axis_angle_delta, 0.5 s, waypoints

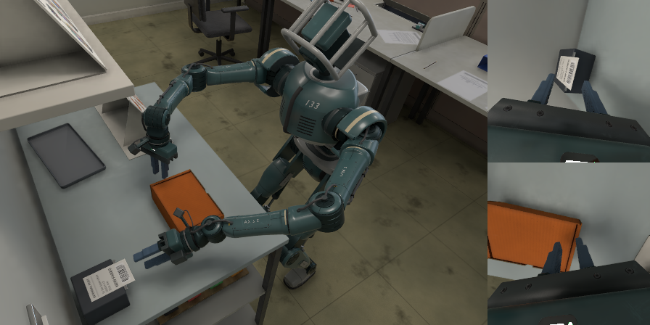R 590 -93 135, 8 7 -99, 42 -91 -3, 27. L 753 163 105, 90 -25 -36, -37 -1 -93, 52. Base. Camera 854 702 983, -43 -57 -70, -83 55 7

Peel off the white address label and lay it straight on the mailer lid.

right position: 0.0 0.0 0.0
left position: 3.8 -1.1 -1.6; rotation: -0.56 -0.10 0.82 0.2
base: 0.0 0.0 0.0
